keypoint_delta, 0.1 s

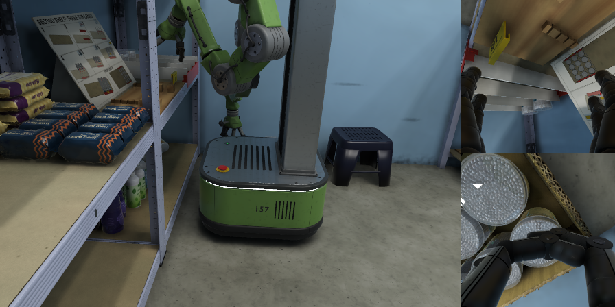R 26 695 1781, 0 100 0, -75 0 66, 0, tips 18 27 96, 18 -2 120, -18 54 147, -18 -55 147. L -248 207 1420, -43 78 46, -83 -13 -55, 126, tips 18 74 147, 18 -74 147, -18 -74 147, -18 74 147. Base. Camera 817, 1 39 92, 100 -3 0

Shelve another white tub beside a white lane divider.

R500518500500500500500499500t500501504i500491490m500500500r500500500 L500500500500500500500500500i500500500m500501500r500501500 B500500500
